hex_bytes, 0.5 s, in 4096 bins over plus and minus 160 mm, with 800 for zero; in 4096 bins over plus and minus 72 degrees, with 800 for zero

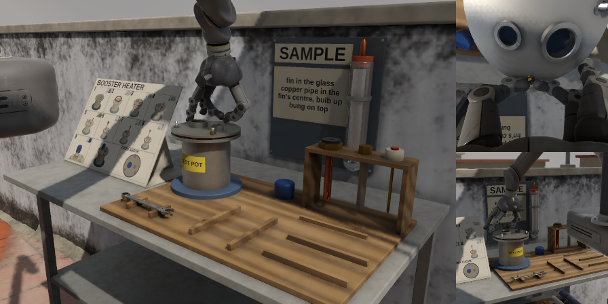R -9 199 1095, 8 97 25, -83 -7 55, 5, tips 0 -16 158, 30 97 176, 0 12 160, -30 95 177. Base. Camera 385, 0 26 97, 100 0 0

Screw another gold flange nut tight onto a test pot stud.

7F77FE80B83383FA8EFFF8008A878B80081D7F180071173980082D7E9800800800
